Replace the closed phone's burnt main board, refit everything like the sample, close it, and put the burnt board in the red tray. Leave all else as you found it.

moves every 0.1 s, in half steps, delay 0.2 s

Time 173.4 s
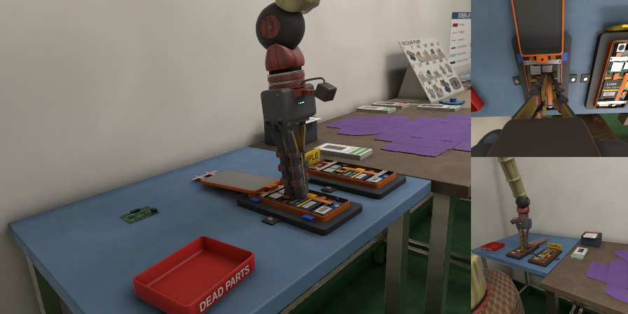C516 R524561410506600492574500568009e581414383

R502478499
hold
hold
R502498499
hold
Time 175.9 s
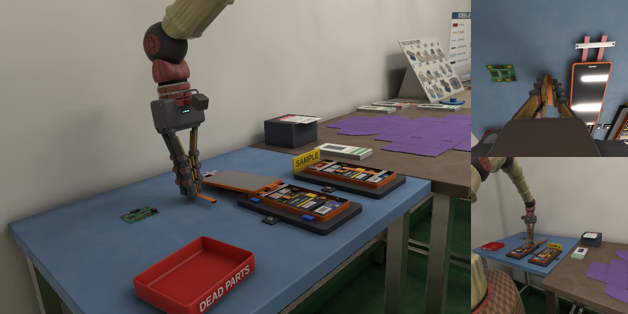C516 R473564427507599492574500568009e551442394

hold
hold
hold
R502498499
hold
R504496499500500500510
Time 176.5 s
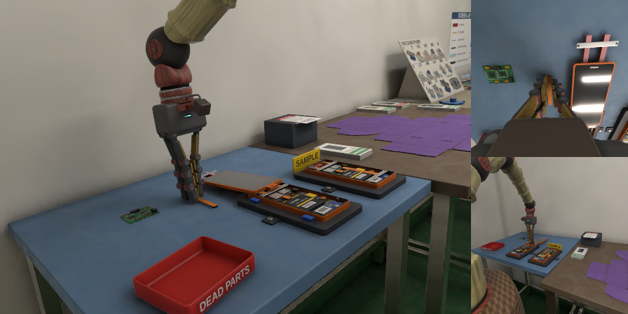C516 R473565427507600493574500568009e551443394

R504496499500500500507
hold
hold
hold
hold
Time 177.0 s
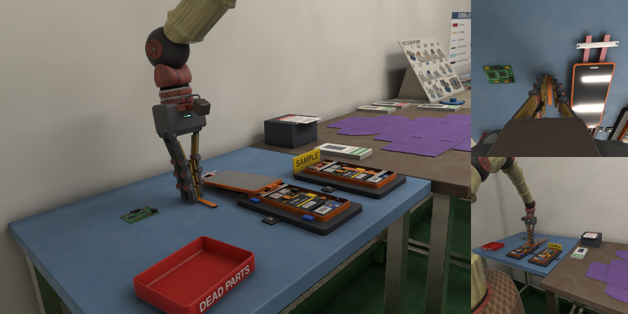C516 R473565427507599493574500568016e551442394

R503494497
R503480497
R504462499500498500497
R509448497500486500500
R519450493500470500500
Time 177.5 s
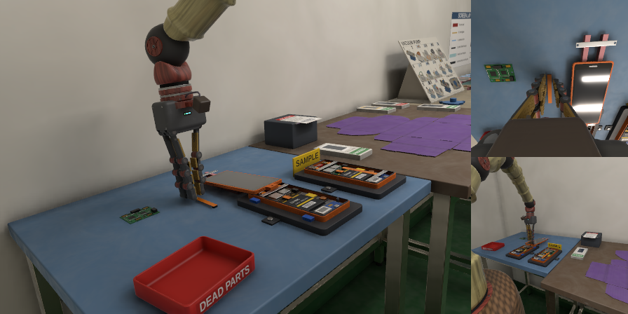C516 R474562427507599493573500568013e552440394

R528466488500452500500
R534486483500436500500
R538494482500428500500
R539494484500428500500
R539494484500428500500
